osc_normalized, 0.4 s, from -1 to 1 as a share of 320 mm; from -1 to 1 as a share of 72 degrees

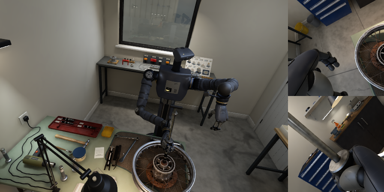R 687 59 333, 70 71 -7, 71 -70 1, 0, tips 17 52 117, 21 57 125, 5 38 119, -12 45 119, -24 66 109. L 613 244 542, -33 -10 -94, -90 -27 34, 57, tips 15 -10 124, 24 -83 125, 6 -82 126, -10 -40 66, -21 -39 60. Base. Camera 1415 -89 1157, -84 -10 -54, -18 98 11

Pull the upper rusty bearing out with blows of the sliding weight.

[0.000, 0.000, 0.000, 0.000, 0.000, 0.000, 1.00, -0.006, -0.052, 0.017, 0.001, 0.043, 0.006, 0.000, 0.036, 0.007, -0.001, 0.041, 0.001, 0.002, 0.024, 0.000, 0.000, 0.000, 0.000, 0.000, 0.000, 0.000, -0.20, 0.000, 0.000, 0.000, 0.000, 0.000, 0.000, 0.000, 0.000, 0.000, 0.000, 0.000, 0.000, 0.000, 0.000, 0.000, 0.000, 0.000, 0.000]
